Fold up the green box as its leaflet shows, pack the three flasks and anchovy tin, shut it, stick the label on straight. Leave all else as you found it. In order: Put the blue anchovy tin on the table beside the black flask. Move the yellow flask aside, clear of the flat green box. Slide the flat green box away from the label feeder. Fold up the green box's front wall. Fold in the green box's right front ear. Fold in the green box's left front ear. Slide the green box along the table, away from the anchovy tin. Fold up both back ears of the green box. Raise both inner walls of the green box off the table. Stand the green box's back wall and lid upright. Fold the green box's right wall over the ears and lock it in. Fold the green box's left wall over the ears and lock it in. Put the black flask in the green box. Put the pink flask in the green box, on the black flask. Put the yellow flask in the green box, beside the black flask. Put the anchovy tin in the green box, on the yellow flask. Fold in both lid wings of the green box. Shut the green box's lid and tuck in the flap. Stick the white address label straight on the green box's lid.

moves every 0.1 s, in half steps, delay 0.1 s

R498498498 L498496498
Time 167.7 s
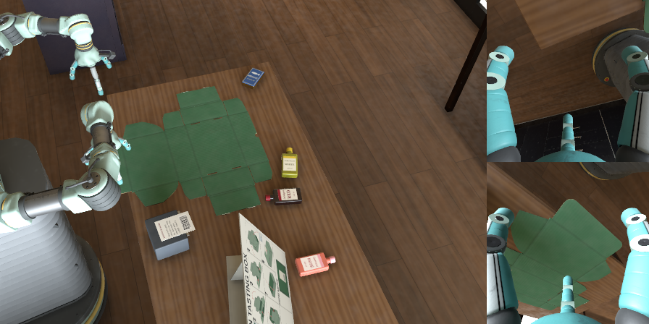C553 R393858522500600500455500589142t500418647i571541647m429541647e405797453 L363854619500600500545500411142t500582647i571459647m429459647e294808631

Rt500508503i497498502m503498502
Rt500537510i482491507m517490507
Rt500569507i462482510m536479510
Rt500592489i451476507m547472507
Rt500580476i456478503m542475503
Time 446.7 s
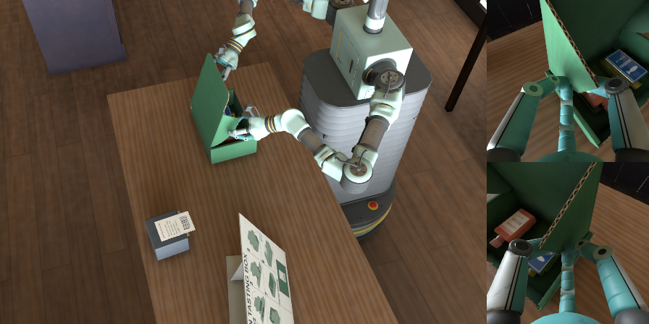C553 R473860617449549429441540570006t500485646i499505643m489506644e517824728 L493860559416548523502460592004t500516646i503496645m494494647e591837495

R514532507497476512500 L514532505493524510500
R508520505498484506500 L508522507
R506512498
hold
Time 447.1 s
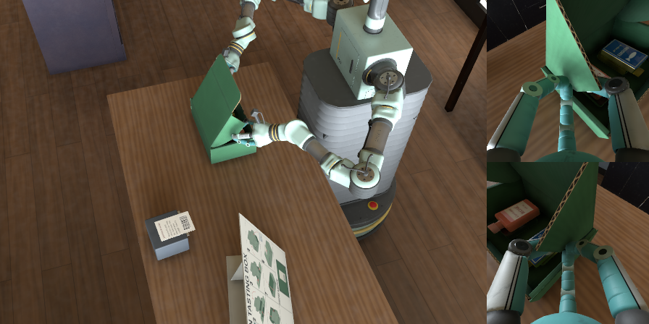C553 R475865619452544424431535563006t500485646i500506643m489507644e520828732 L496864558415544529514465593004t500517646i504496645m494494647e597840493

L501510512504508498500
hold
L499508512
R504506494
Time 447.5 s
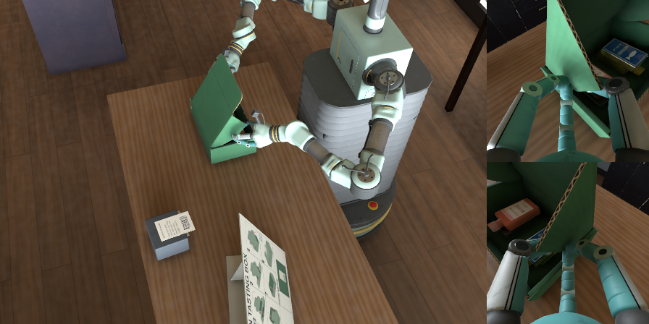C553 R475865620453544424430535563006t500485646i500506643m489507644e520829732 L496864558415543530515466593004t500517646i504496645m495494647e598841493

Rt500514492i486488489m515491490
R502504498500492496500t500506497i499495497m506496497
R502502500502490496500t500496500i513504503m495502502
R500500502504488496500t500493501i518507504m491504503
R498496504504488496500t500492501i521508505
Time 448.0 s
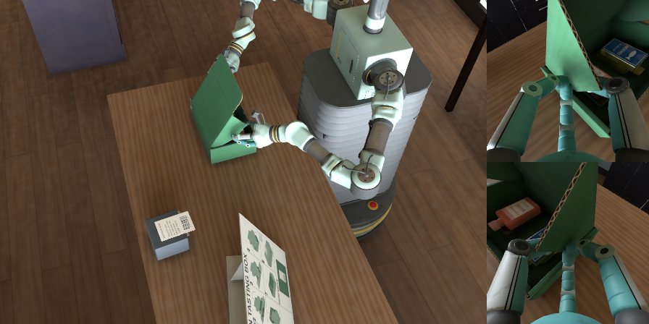C553 R475865620454545423430535562008t500484646i501506642m489508644e520828732 L496864558415543530515466593004t500517646i504496645m495494647e598841493

R497494508504490498500t500494501i519506503m492503502
R497492508504492498500t500498500i514502502m497502501
R497494508504492500500i510499501m499501500
R497494508504494498500t500501500
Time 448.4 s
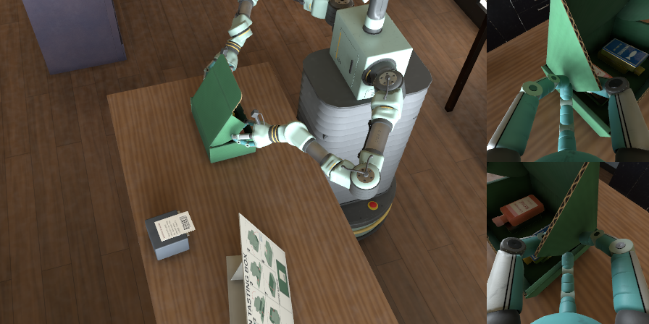C553 R475865620459547422427534559033t500476647i523514647m480511647e520823732 L496865558415543531516465592004t500517646i504496645m495494646e598841493

R497494508504494500500t500501500i500498500
R497492508504494498500i498498500
R500494506502496500500i494498499
Ri494499499
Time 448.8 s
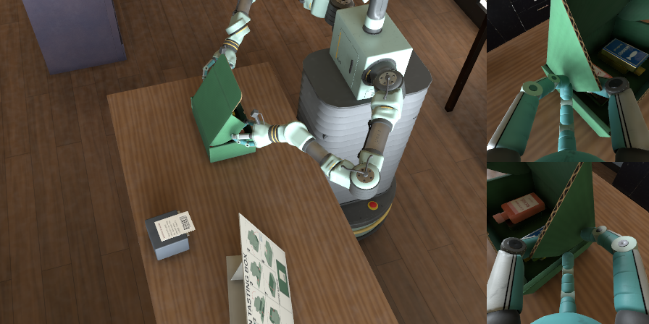C553 R474864621462549422425533557034t500477647i526513647m480512646e520818732 L495865559415543531516465592004t500517646i505497645m495495646e597841493

hold
hold
R517506513t500495500i503502500m496502500
R528512526t500487500i511506500m488506500
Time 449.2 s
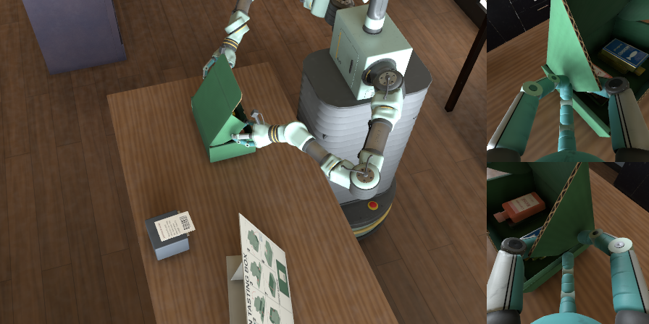C553 R474864622463549421424533557030t500477646i521512646m480512646e520817732 L495865559415543531516465592004t500517646i505497645m495495646e597841493

R531510546t500483500i514508500m485509500
R519496562500502498500i512507500
R503476570500504494500t500493500
R489460569501508490500
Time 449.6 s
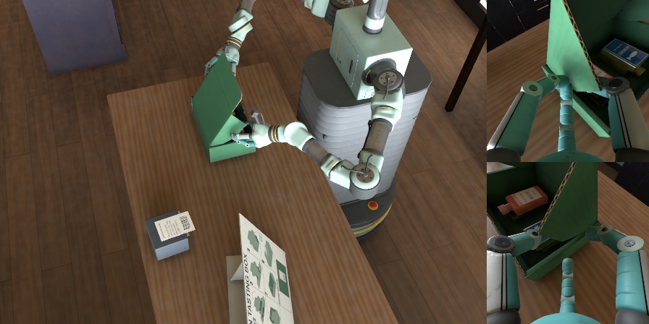C553 R478865629462549422425533557062t500461647i534519646m467520646e525817739 L495865559415543531516465592004t500517646i505497645m495495646e597841493

R480448555499514482500
R475442538500520476500e514432501
R477440516500526468500e501438486
R478440502501532464500e492440473 Li476513482
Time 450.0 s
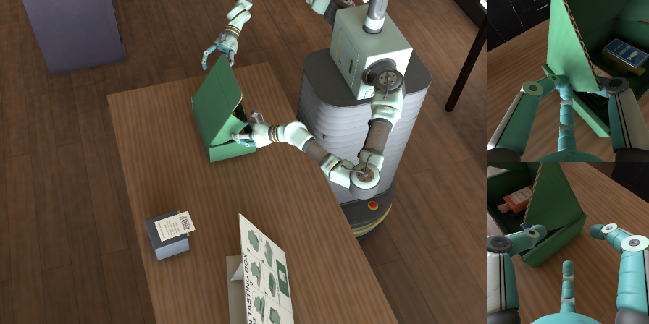C553 R474858637461553424433540562065t500460647i535520646m465521646e529807742 L495865559415543531516465592004t500517646i505497645m495495646e597841493

R481442493499536462500
R479444488499538462500
R479442488499538462500
R479442488499540464500
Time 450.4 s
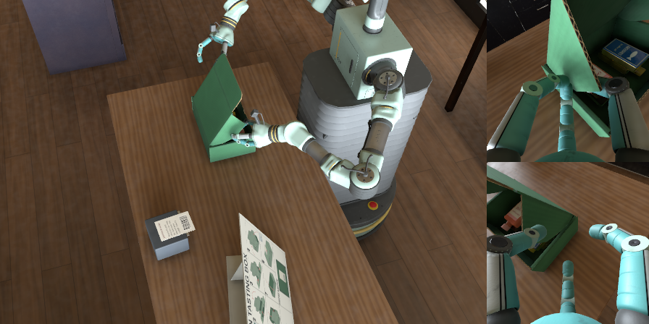C553 R471850636460561432455552573065t500460647i535520646m465521646e527799737 L495865559415543531516465592004t500517646i505497645m495495646e597841493

R481442489499540466500
R481444489498542468500
R481442489498542468500
R479442488496544470500
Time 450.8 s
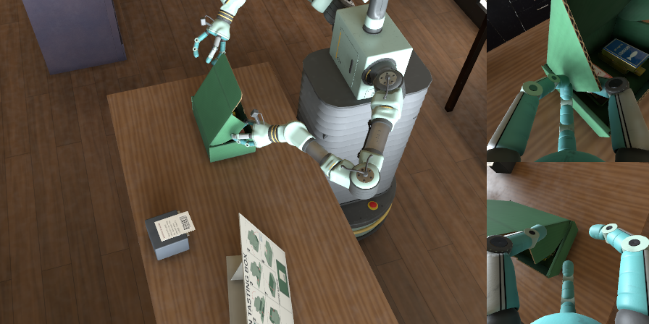C553 R467841635458568440483559579065t500460647i535520646m465521646e525792731 L495865559415543531516465592004t500517646i505497645m495495646e597841493

R479442488496544470500
R479444488496544472500e494444443
R481442489498546474500e496444440
R481444489498546476500e497444438
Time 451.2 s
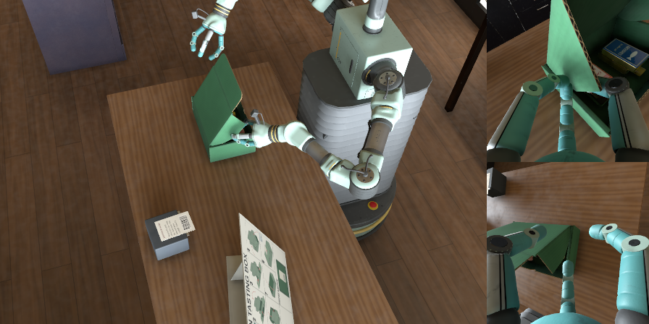C553 R464834633457574448508561579065t500460647i535520646m465521646e525786725 L495865559415543531516465592004t500517646i505497645m495495646e597841493

R483446485498548478500
R487450481496548478500
R494458473496550480500
R503466466495550482500
